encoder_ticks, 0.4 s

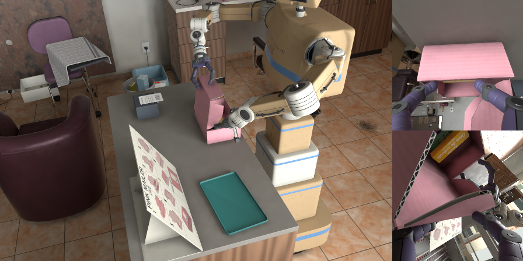R joints 87 34 -85 100 -39 12 24, 439 -8 1104, 13 81 -57, -76 45 47, 45, tips 0 -31 147, 0 30 147. L joints 94 47 -121 103 -22 23 -30, 381 140 967, -1 -73 -68, 100 -1 0, 57, tips 0 34 145, 0 -39 145. Torso joints 567. Base. Camera 779 1359 1924, -17 -78 -61, -97 25 -5
3040,2439,1080,3186,1601,2179,2323,45,0,-31,147,0,30,147,3117,2585,669,3219,1797,2306,1708,57,0,34,145,0,-39,145,567,0,0,2048

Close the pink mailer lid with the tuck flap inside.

3008,2474,1048,3309,1653,2083,2140,44,0,-31,147,0,30,146,3103,2573,662,3211,1796,2291,1703,42,0,30,145,0,-27,145,566,0,0,2048
